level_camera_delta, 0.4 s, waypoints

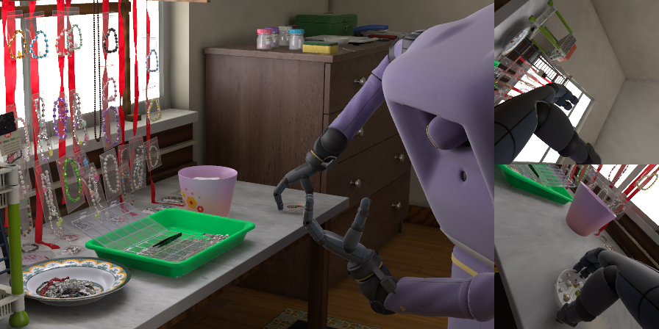R 136 604 2107, -1 100 -1, -100 -1 7, 60, tips 17 2 106, 26 78 107, 7 78 107. L 166 400 1403, 0 -100 0, 100 0 -6, 83, tips 17 9 105, 26 -90 107, 7 -90 107. Camera 1043, 0 23 97, 100 -2 0

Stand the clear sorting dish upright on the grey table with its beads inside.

R500503500500500500486t500510500i500492500m500496500 Lt500500500i500500500m500499500
